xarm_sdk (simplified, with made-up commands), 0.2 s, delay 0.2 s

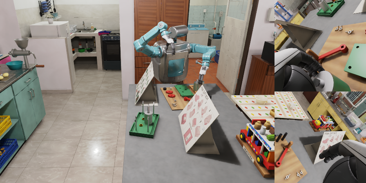R 494 -331 410, 0 0 -100, 100 -1 0, 96, tips 15 -11 123, 24 104 125, 6 105 125. L 620 -68 141, 0 0 -100, -67 74 0, 48, tips 15 -15 125, 24 -77 125, 7 -78 125. Base. Camera 2007 -1343 854, -83 39 -41, 43 90 -1
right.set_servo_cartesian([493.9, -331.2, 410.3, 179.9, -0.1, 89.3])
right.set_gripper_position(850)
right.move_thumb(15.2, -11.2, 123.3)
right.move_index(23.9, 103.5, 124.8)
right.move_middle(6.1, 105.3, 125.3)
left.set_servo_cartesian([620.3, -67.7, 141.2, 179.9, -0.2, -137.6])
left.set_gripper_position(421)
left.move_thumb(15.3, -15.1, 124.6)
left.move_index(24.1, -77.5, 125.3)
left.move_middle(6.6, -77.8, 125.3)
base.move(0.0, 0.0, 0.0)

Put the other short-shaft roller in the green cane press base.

right.set_servo_cartesian([539.2, -290.6, 393.6, 180.0, -0.2, 80.0])
right.set_gripper_position(670)
right.move_thumb(15.3, 1.9, 124.4)
right.move_index(23.8, 89.8, 125.6)
right.move_middle(6.1, 91.8, 125.3)
left.set_servo_cartesian([601.8, -10.3, 186.6, 180.1, -0.1, -131.0])
left.set_gripper_position(290)
left.move_thumb(18.3, -48.4, 115.5)
left.move_index(21.9, -59.6, 121.5)
left.move_middle(6.3, -60.9, 120.3)
base.move(-0.1, -0.1, 0.0)
